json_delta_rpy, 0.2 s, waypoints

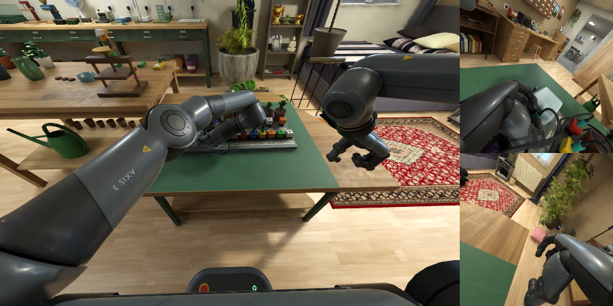R 391 -339 137, -1 0 -100, -20 -98 0, 28, tips 17 16 108, 27 77 109, 6 44 75, -13 40 67. L 626 91 56, 57 67 -48, 81 -55 21, 7, tips 18 -30 107, 25 -62 109, 6 -44 75, -13 -40 69. Base. Head -1 47. Camera 129 -2 472, 68 -2 -74, -3 -100 0

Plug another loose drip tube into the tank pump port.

{"right": {"position": {"x": 0.2, "y": 0.3, "z": -0.1}, "thumb": {"thumb_x": 0.1, "thumb_y": 0.0, "thumb_z": 0.3}, "index": {"index_x": -0.4, "index_y": 0.0, "index_z": -0.4}, "middle": {"middle_x": 0.0, "middle_y": -0.1, "middle_z": -0.2}, "ring": {"ring_x": -0.3, "ring_y": -0.5, "ring_z": 0.1}}, "left": {"position": {"x": 1.3, "y": 2.1, "z": -3.9}, "rotation": {"roll": -4.0, "pitch": 0.6, "yaw": -1.0}, "thumb": {"thumb_x": -1.0, "thumb_y": -1.0, "thumb_z": 0.0}, "index": {"index_x": -0.2, "index_y": -0.3, "index_z": 0.2}, "middle": {"middle_x": 0.0, "middle_y": 0.0, "middle_z": 0.1}, "ring": {"ring_x": -0.1, "ring_y": -0.1, "ring_z": 0.2}}, "base": {"forward": -0.1, "left": 0.0, "turn_left": 0.0}}
